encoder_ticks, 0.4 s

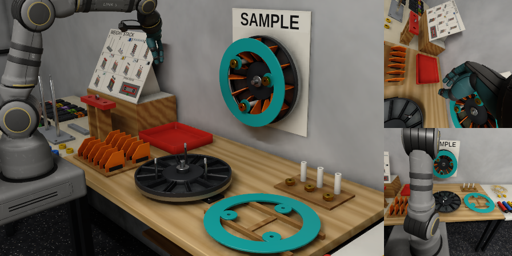R joints 27 8 23 88 24 57 -59, 522 17 1167, 7 -9 -99, 74 68 -1, 16, tips 13 25 104, 18 53 105, 3 54 105. Torso joints 576. Base. Camera -351 -1185 1430, 61 73 -31, 76 -65 -4
2360,2143,2305,3045,2315,2696,1381,16,13,25,104,18,53,105,3,54,105,576,0,0,2048

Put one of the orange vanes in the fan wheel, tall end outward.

2229,2175,2375,3015,2243,2660,1452,16,13,25,104,18,54,105,4,54,105,576,0,0,2048
